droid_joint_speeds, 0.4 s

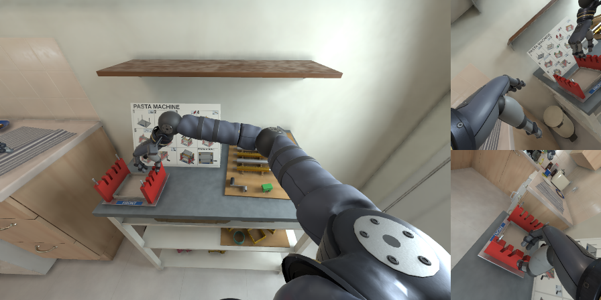R joints 79 30 -74 86 79 -60 1, 614 -33 122, 3 5 -100, 60 80 6, 30, tips 15 24 124, 24 70 125, 6 69 125, -10 41 64, -22 39 59. L joints 75 43 -37 56 98 -76 -46, 693 322 254, 24 -29 -93, -59 71 -38, 96, tips 15 12 123, 21 -106 124, 4 -106 125, -13 -107 122, -28 -104 102. Torso joints 674. Base. Head -33 39. Camera 122 -46 537, 65 -43 -63, -55 -84 0

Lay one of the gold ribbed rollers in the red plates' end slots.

[-0.56, 0.73, 0.28, 0.77, -0.65, 0.91, 0.64, 0.68, 0.000, 0.000, 0.000, 0.000, 0.000, 0.000, 0.000, 0.000, 0.000, 0.000, -0.003, 0.004, 0.000, 0.000, 0.000, 0.00, 0.00, 0.00, 0.00, 0.00, 0.00, 0.00, 0.00, 0.000, 0.000, 0.000, 0.000, 0.000, 0.000, 0.000, 0.000, 0.000, 0.000, 0.000, 0.000, 0.000, 0.000, 0.000, 0.000, 0.000, 0.000, 0.000, 0.00, 0.00]
